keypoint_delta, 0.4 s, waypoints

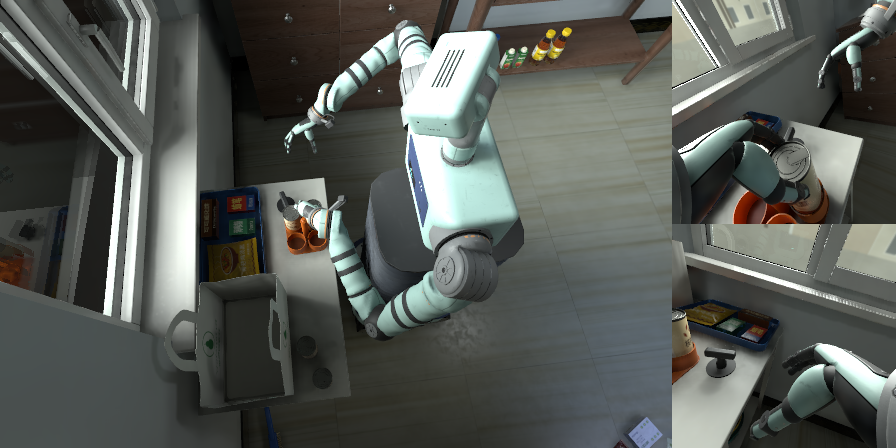R -117 1167 737, -1 87 -50, -100 0 2, 75, tips 12 -4 105, 18 83 106, 3 83 106. L -76 1156 517, 15 92 37, 92 1 -39, 46, tips 13 -9 104, 18 -67 105, 3 -67 105. Base. Camera 1277, 0 93 37, 100 0 0

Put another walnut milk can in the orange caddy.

R500500501505499499496499499t500499500i500500500m500501500 L500514500486501505513501493t503467492i499521496m500512498 B501500500
